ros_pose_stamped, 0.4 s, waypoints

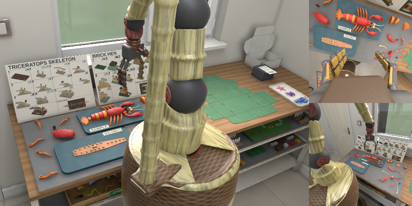R 489 -191 316, 0 -1 -100, 5 -100 1, 101. Base. Camera -407 604 1000, 56 -61 -56, -69 -72 9
pose: {position: {x: 0.4886, y: -0.1906, z: 0.3161}, orientation: {x: 1.000, y: 0.024, z: -0.001, w: 0.004}}
gripper: {position: 0.1013}
base: {forward: 0.0000, left: 0.0000, turn_left: 0.000}

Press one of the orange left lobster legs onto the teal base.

pose: {position: {x: 0.5286, y: -0.0766, z: 0.3161}, orientation: {x: 0.998, y: 0.056, z: 0.001, w: 0.001}}
gripper: {position: 0.0429}
base: {forward: 0.0002, left: 0.0001, turn_left: 0.000}
